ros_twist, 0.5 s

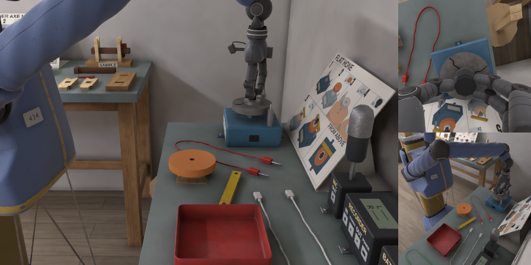R 756 212 143, -1 0 -100, 17 99 0, 30, tips 0 -28 158, 15 26 160, -15 23 160. Base. Camera 773 -1031 538, -14 91 -39, 99 15 0

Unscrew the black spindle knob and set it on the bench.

twist: {linear: {x: 0.000, y: 0.000, z: 0.001}, angular: {x: 0.01, y: -0.01, z: 2.01}}
gripper: {position: 0.015}
thumb: {thumb_x: 0.000, thumb_y: 0.003, thumb_z: 0.002}
index: {index_x: 0.000, index_y: 0.000, index_z: 0.000}
middle: {middle_x: 0.000, middle_y: 0.000, middle_z: 0.000}
cmd_vel: {linear: {x: 0.000, y: 0.000}, angular: {z: 0.000}}
